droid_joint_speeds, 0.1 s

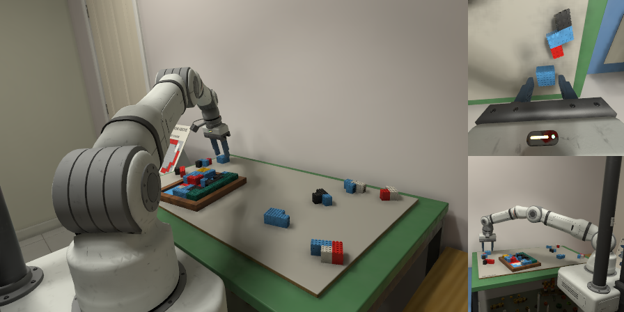R joints -42 69 37 -9 65 46, 663 506 47, 21 0 -98, 1 100 0, 50. Torso joints 553. Base. Camera -61 -403 363, 63 73 -27, 74 -67 -8

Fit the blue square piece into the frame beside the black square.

[0.00, 0.06, -0.06, 0.00, 0.00, 0.00, 0.54, 0.000, 0.000, 0.000, 0.00]
